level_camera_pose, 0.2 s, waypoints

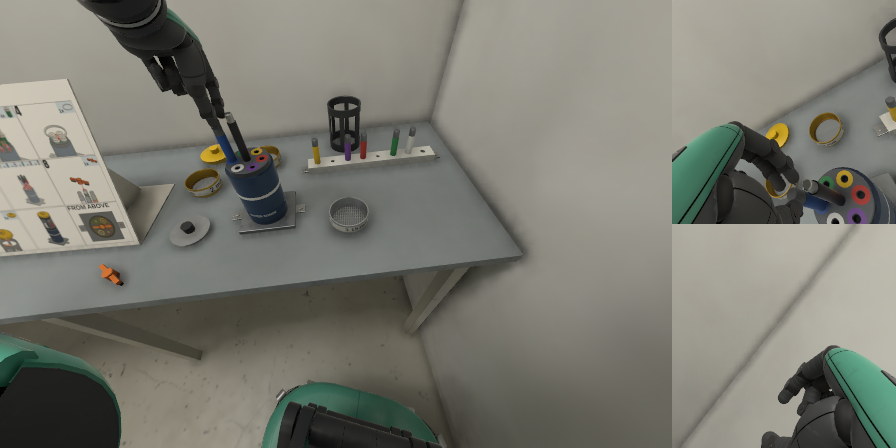R 175 -300 261, 13 82 56, 19 -58 80, 17, tips 15 24 124, 15 70 126, 6 43 74, -10 40 66, -22 39 60. L -195 157 343, -3 100 0, 31 1 -95, 14, tips 15 -32 124, 24 -60 125, 6 -61 125, -10 -42 58, -22 -41 52. Base. Head 13 38. Camera 385, -4 78 62, 100 5 0
R544425315513582556519442580017t500500500i500500500m500500500r500500500l500500500 L451539336497600500531501405014t500500500i500500500m500500500r500500500l500500500 B500500500 E500500

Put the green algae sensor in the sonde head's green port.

R544425315513582556519443580018r500501500 L456532338497600500531501405015i500498500m500499500r500501506l500500504
